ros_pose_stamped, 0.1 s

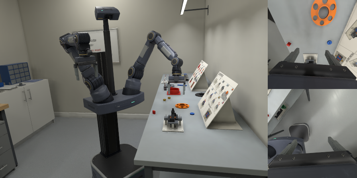R 269 -343 328, 0 0 -100, 0 -100 0, 110. L 490 220 141, 18 -27 -95, 84 55 0, 92. Base. Camera 1302 -805 511, -76 60 -25, 63 78 -6
right_pose: {position: {x: 0.2694, y: -0.3431, z: 0.3285}, orientation: {x: -1.000, y: 0.000, z: 0.001, w: 0.001}}
right_gripper: {position: 0.1100}
left_pose: {position: {x: 0.4904, y: 0.2195, z: 0.1413}, orientation: {x: 0.469, y: 0.868, z: -0.076, w: 0.145}}
left_gripper: {position: 0.0921}
base: {forward: 0.0000, left: 0.0000, turn_left: 0.000}

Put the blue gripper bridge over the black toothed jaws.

right_pose: {position: {x: 0.2694, y: -0.3430, z: 0.3285}, orientation: {x: -1.000, y: 0.000, z: 0.001, w: 0.000}}
left_pose: {position: {x: 0.4517, y: 0.2756, z: 0.1398}, orientation: {x: 0.478, y: 0.868, z: -0.067, w: 0.119}}
left_gripper: {position: 0.1099}
base: {forward: 0.0000, left: 0.0002, turn_left: 0.000}
